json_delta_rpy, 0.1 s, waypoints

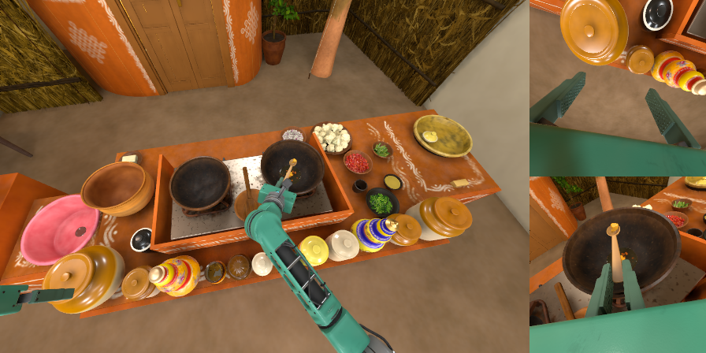R 563 -141 249, 74 -47 -47, -52 -85 3, 16. L 310 520 335, 0 0 -100, 1 -100 0, 104. Base. Camera 264 -11 870, 46 -8 -88, -17 -99 0

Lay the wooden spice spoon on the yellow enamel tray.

{"right": {"position": {"x": 1.5, "y": -21.6, "z": -4.2}, "rotation": {"roll": -13.8, "pitch": 10.8, "yaw": 7.5}, "grip": 0.00}, "left": {"position": {"x": -0.4, "y": -0.4, "z": -0.2}, "rotation": {"roll": 0.0, "pitch": 0.2, "yaw": -0.4}}, "base": {"forward": -0.3, "left": 0.5, "turn_left": 0.0}}
